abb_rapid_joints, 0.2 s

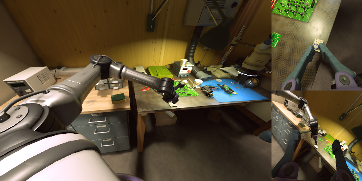R joints 26 28 -1 127 -82 70 -41, 415 -124 271, 23 97 -7, 94 -20 27, 100. L joints 91 36 -104 102 -128 57 67, 599 135 42, 60 -14 -79, -22 -97 0, 14. Torso joints 166. Camera 108 54 451, 63 50 -60, 62 -78 0
T_ROB_R: MoveAbsJ [25.8,28.0,-0.9,127.3,-81.7,70.2,-41.4], vmax, fine, tool0;
T_ROB_R: g_MoveTo 100.0;
T_ROB_L: MoveAbsJ [90.5,36.1,-103.8,101.7,-128.0,57.2,67.4], vmax, fine, tool0;
T_ROB_L: g_MoveTo 13.7;
Set_torso [166.5];

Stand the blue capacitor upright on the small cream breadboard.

T_ROB_R: MoveAbsJ [25.9,28.0,-0.9,127.2,-81.6,70.2,-41.3], vmax, fine, tool0;
T_ROB_L: MoveAbsJ [89.2,34.9,-104.1,99.1,-128.8,55.7,67.0], vmax, fine, tool0;
T_ROB_L: g_MoveTo 10.0;
